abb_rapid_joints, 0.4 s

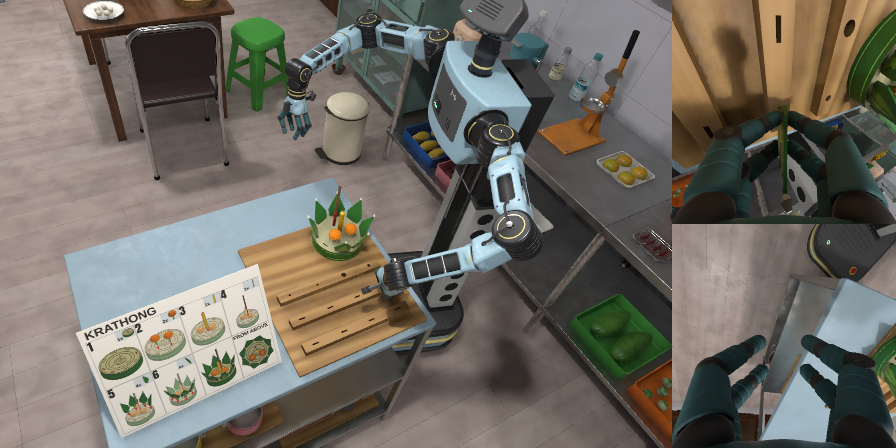R joints 71 55 -85 89 -94 72 87, 517 -261 952, 5 17 -98, -59 80 11, 36, tips 19 -26 131, 19 26 131, -19 26 131, -19 -26 131. L joints 81 83 -122 100 -62 54 -79, 315 343 871, -16 -48 -86, 27 -86 43, 1, tips 19 8 130, 19 -9 131, -19 -7 131, -19 8 131. Torso joints 799. Base. Camera 749 1115 2076, -20 -63 -75, -98 18 11
T_ROB_R: MoveAbsJ [71.5,54.9,-85.3,88.6,-93.7,71.6,86.7], vmax, fine, tool0;
T_ROB_R: g_MoveTo 35.7;
T_ROB_R: Set_thumb [18.6,-26.2,131.2];
T_ROB_R: Set_index [18.6,25.7,130.8];
T_ROB_R: Set_middle [-18.6,25.7,130.9];
T_ROB_R: Set_ring [-18.6,-25.9,130.9];
T_ROB_L: MoveAbsJ [80.8,83.0,-122.4,100.1,-62.1,54.3,-79.5], vmax, fine, tool0;
T_ROB_L: g_MoveTo 0.8;
T_ROB_L: Set_thumb [18.5,8.2,130.3];
T_ROB_L: Set_index [18.6,-8.8,130.7];
T_ROB_L: Set_middle [-18.6,-7.3,130.8];
T_ROB_L: Set_ring [-18.6,8.1,130.6];
Set_torso [799.1];
Set_base [0.0,0.0,0.0];

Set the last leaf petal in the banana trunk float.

T_ROB_R: MoveAbsJ [71.4,54.7,-85.3,88.3,-93.7,71.7,86.5], vmax, fine, tool0;
T_ROB_R: g_MoveTo 36.1;
T_ROB_R: Set_thumb [18.6,-26.3,130.5];
T_ROB_R: Set_index [18.6,26.4,130.7];
T_ROB_R: Set_middle [-18.6,25.3,130.9];
T_ROB_R: Set_ring [-18.6,-25.4,131.1];
T_ROB_L: MoveAbsJ [86.2,80.1,-116.8,101.2,-65.3,65.5,-77.1], vmax, fine, tool0;
T_ROB_L: g_MoveTo 0.0;
T_ROB_L: Set_thumb [18.6,-7.4,122.4];
T_ROB_L: Set_index [18.6,16.0,116.7];
T_ROB_L: Set_middle [-18.6,15.6,116.9];
T_ROB_L: Set_ring [-18.6,-15.3,116.7];
Set_base [0.0,0.1,0.0];
